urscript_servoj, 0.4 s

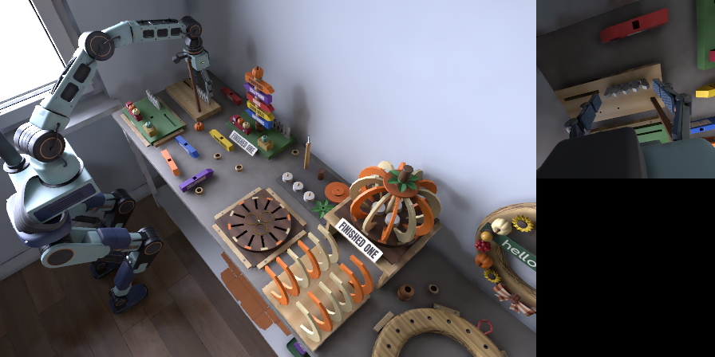R joints -20 55 -26 54 22 75 -2, 677 93 86, 0 1 -100, -1 -100 -1, 110. Torso joints 220. Base. Camera 90 -1091 1053, 39 49 -78, 77 -64 -1
servoj([-0.3419, 0.9622, -0.4568, 0.9410, 0.3901, 1.3060, -0.0321])
rq_move(52)
set_torso([0.220])
set_base([0.000, 0.000, 0.0000])

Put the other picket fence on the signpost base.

servoj([-0.3474, 0.9837, -0.4466, 0.9982, 0.3969, 1.2289, -0.0354])
set_base([0.000, 0.000, -0.0001])
